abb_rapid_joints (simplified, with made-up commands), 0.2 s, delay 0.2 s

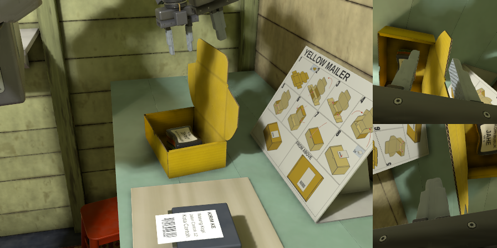R joints 118 -9 -116 71 -67 21 82, 609 23 323, 25 -1 -97, -97 2 -25, 0. L joints 113 22 -115 100 -69 12 76, 555 179 253, 10 0 -99, 99 -3 10, 44. Torso joints 762. Base. Camera 174 -901 571, 31 84 -44, 94 -35 -1
T_ROB_R: MoveAbsJ [118.2,-8.9,-116.1,71.4,-67.4,21.3,82.5], v10, fine, tool0;
T_ROB_R: g_MoveTo 0.0;
T_ROB_L: MoveAbsJ [112.7,22.1,-115.0,100.5,-69.0,12.1,75.7], v10, fine, tool0;
T_ROB_L: g_MoveTo 44.4;
Set_torso [762.4];
Set_base [0.0,0.0,0.0];

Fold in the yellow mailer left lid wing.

T_ROB_R: MoveAbsJ [116.8,-8.0,-115.4,74.6,-66.9,18.2,84.8], v100, fine, tool0;
T_ROB_L: MoveAbsJ [110.4,19.7,-116.5,92.8,-69.0,16.0,70.6], v200, fine, tool0;
